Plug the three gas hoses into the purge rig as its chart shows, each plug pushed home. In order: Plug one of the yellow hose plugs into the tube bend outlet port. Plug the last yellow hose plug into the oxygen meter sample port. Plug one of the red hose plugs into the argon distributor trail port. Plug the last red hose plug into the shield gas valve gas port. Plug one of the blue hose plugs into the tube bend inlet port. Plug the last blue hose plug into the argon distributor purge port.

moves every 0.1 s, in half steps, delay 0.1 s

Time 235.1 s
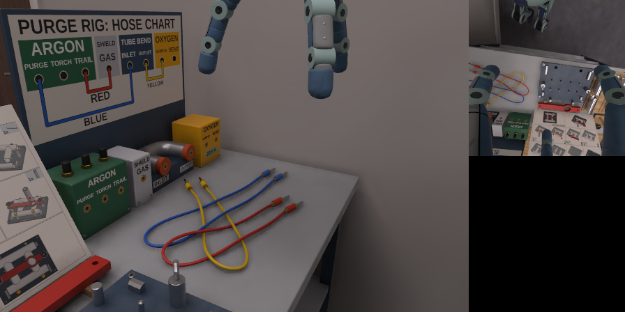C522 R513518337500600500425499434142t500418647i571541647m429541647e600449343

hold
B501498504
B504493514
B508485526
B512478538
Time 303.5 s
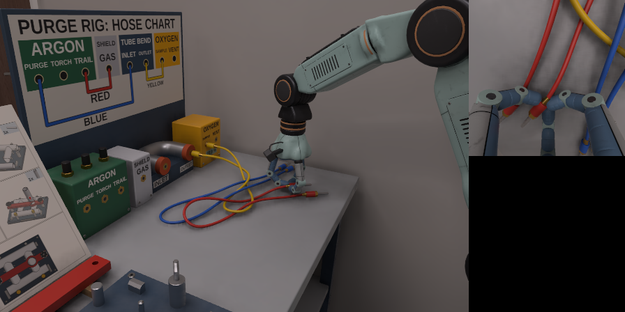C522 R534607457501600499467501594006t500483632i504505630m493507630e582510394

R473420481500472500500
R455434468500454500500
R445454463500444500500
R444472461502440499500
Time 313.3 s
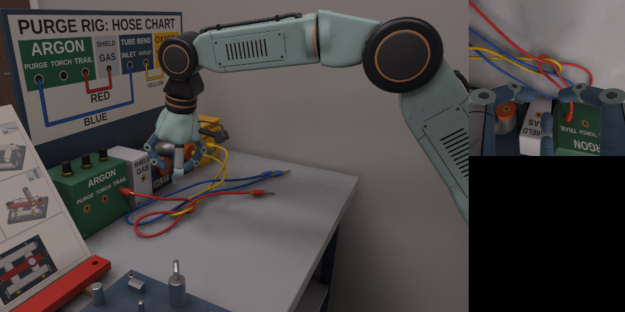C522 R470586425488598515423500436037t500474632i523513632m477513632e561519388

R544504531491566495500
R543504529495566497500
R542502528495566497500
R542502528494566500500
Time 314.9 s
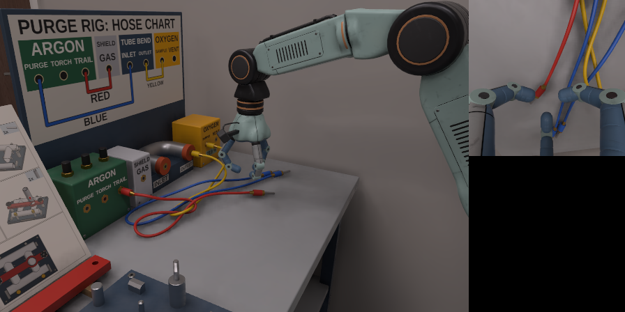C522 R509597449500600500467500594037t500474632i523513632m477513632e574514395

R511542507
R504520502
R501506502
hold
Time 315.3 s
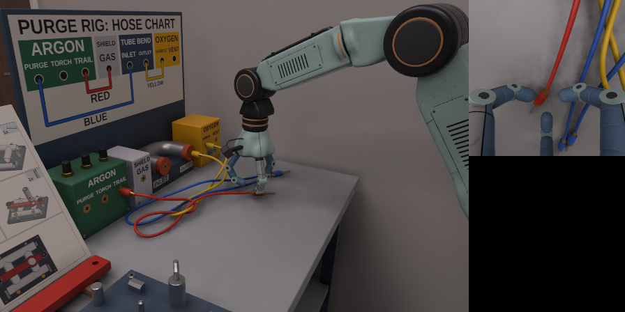C522 R511605450500600500472500596037t500474632i523513632m477513632e573514396

R500500500
hold
R502504499500498500500
R503510500500496500500
R501512502500496500500
R500510500
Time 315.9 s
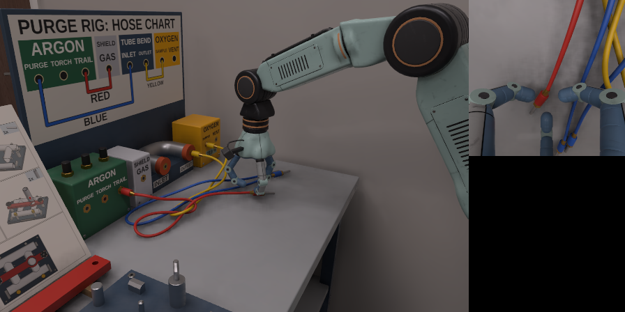C522 R511607450500600500470500595037t500474632i523513632m477513632e573515396

R502510499500498500500
R502512499
R500512500
R500512500
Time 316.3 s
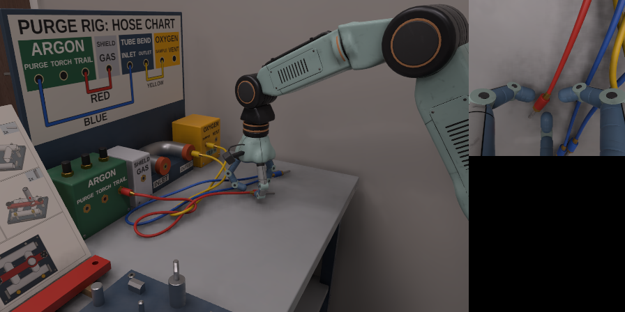C522 R512609450500600500469500595037t500474632i523513632m477513632e573515397

R500512500
R500512500
R500510500
R500510500
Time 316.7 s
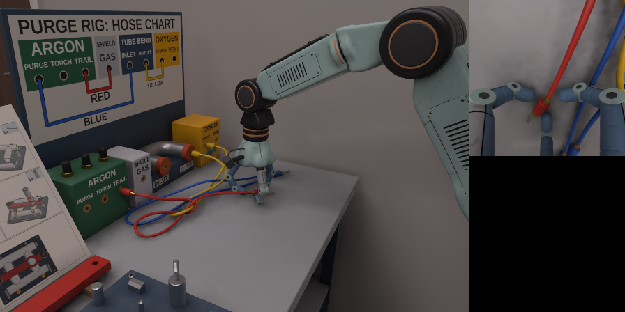C522 R512612450500600500469500595037t500474632i522513632m477513632e572515397

R500500500i501500501
hold
hold
hold
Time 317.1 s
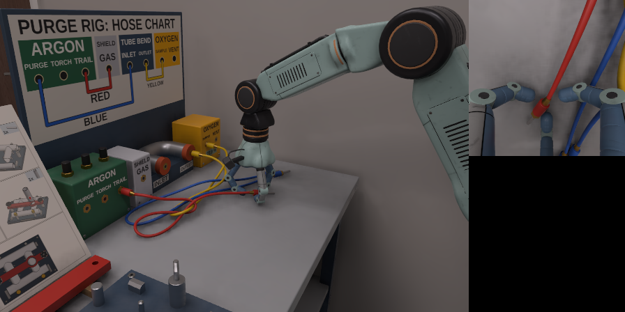C522 R512611450500600500469500595037t500474632i523513632m477513632e572515397

hold
Ri500501501
Rt500505500i496498500m504498500
R500498500
Ri496498500m504498500
R500496500t500503500i496498500m504498500
Ri496498500m504498500
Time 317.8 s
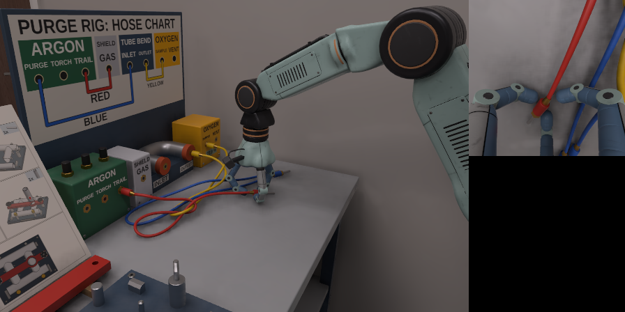C522 R512611450500600500469500595029t500478632i520511632m480511632e572515397

Rt500503500i496498500m504498500
Rt500503500i496498500m504498500
R500500500501500502500t500504500i496498500m502499500
Rt500499500i496497500m499500500
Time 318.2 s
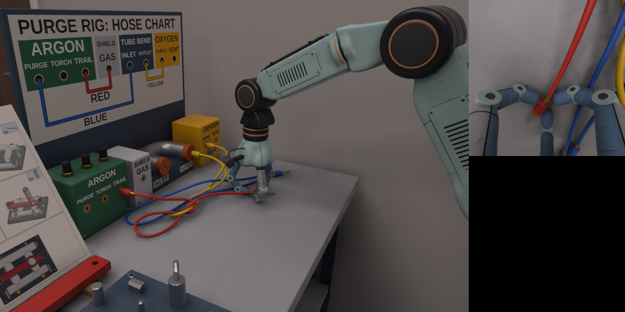C522 R512611450500600500469500595021t500481633i515509632m484510633e572515397

Ri496497500
Ri496497500
Ri496497500
Ri495498500
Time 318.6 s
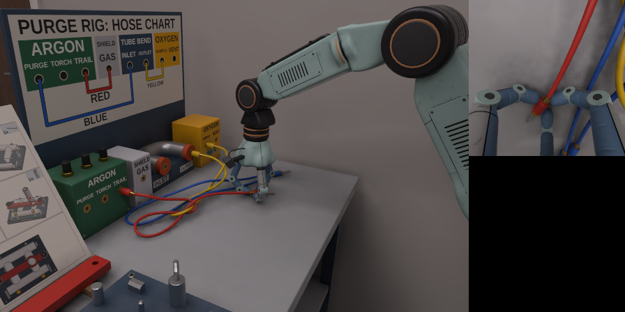C522 R512611450500600500469499595018t500480633i510506633m484510633e573515397

Ri495497500
Rt500508496i492496493m509495494
Rt500514492i487492486m516491488
Rt500512493i490493489m513493491
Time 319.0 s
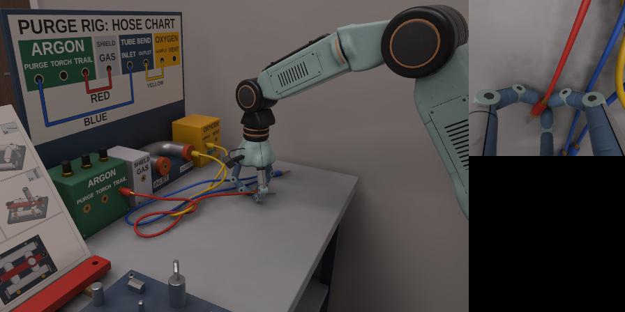C522 R512611450500600501469499595014t500480633i506504633m485509632e573515397

Rt500512493i489491490m511493493
Rt500514492i487490489m512492492
Rt500515490i486489487m513491490
Rt500516490i485489486m514490489
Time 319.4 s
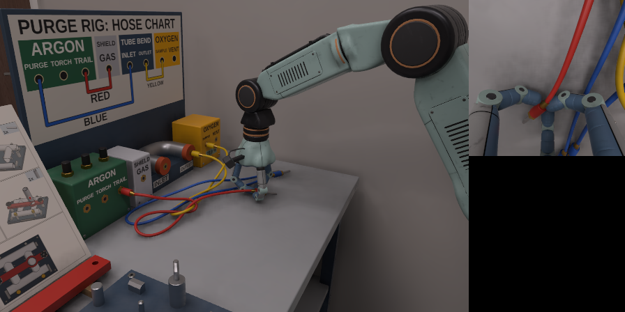C522 R512611450500600501469499595006t500483632i503504629m491507628e573515397

hold
hold
hold
R501486502
R500466500500498500500
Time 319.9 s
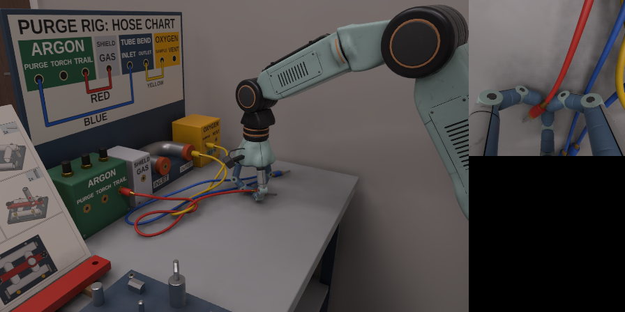C522 R512611450500600501469499595006t500483632i503504629m491506629e573515397

R499438498500494500500
R493420495500488500500
R484424487499468498500t500517489i485489485m515490488
R472440479499448498500t500519487i482487482m517489485
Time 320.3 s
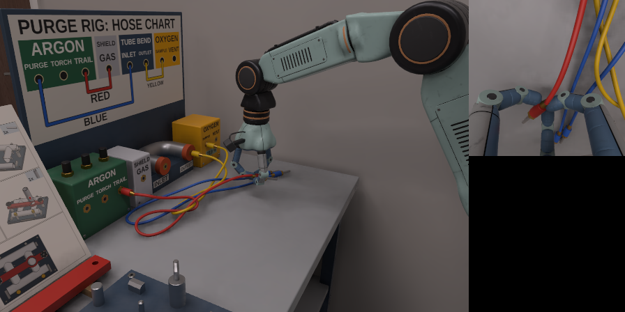C522 R511599450499600501464499593006t500483632i503504629m491506629e575513394

R468462477500438497500t500521485i480486479m519488482
R468476477502436499500t500522483i479485476m521486480
R468486477502436499500i479485476
R471492478503438497500t500522483
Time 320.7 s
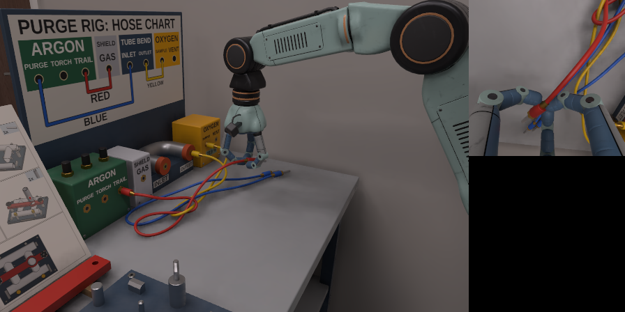C522 R505589445500600501428499569005t500484633i502504629m491506629e574513393

R471496478503436497500i479485476
R472498476503436497500
R472498476506436498500t500523482i479486476m523487480
R472498476506438500500
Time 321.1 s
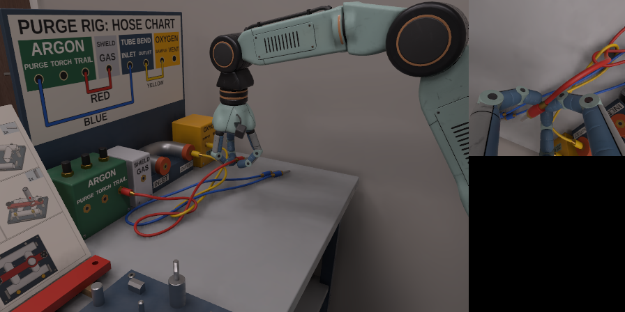C522 R498588440501600504404500528004t500484633i502503629m491505629e572514392

R472500476506438500500
R474500478506436500500
R474502478506436500500
R475504477506438500500
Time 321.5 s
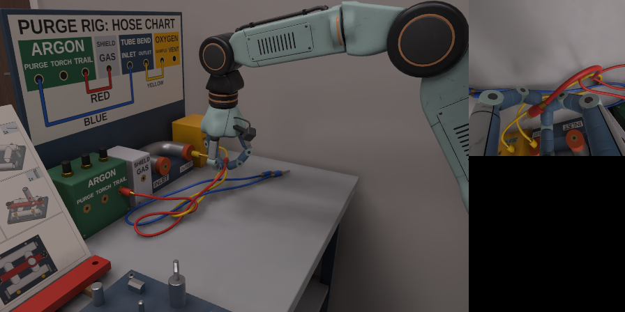C522 R492587435498600509402500480004t500484633i502503630m491505629e571514390

R472506476505438503500
R471508475505436503500
R470514473504436505500
R466520471504438505500
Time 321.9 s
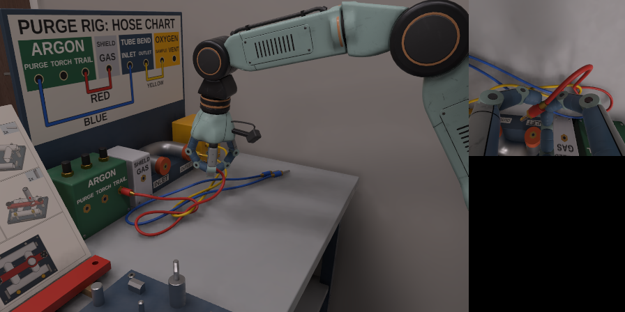C522 R485589429491599511427500432004t500484633i502503630m491505629e570514388

R453534475505440506500
R439544481505446509500
R432538500503464510500
R435524518502484509500
